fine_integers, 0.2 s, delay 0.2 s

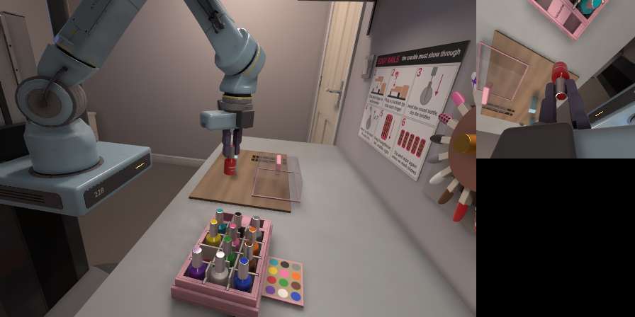R 516 -3 173, -1 0 -100, -71 -71 1, 14. Base. Camera 604 -494 342, -14 92 -36, 98 18 6
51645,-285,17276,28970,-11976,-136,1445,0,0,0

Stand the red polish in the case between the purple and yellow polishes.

51611,-10288,17211,28945,-11975,-110,30,3,-13,0
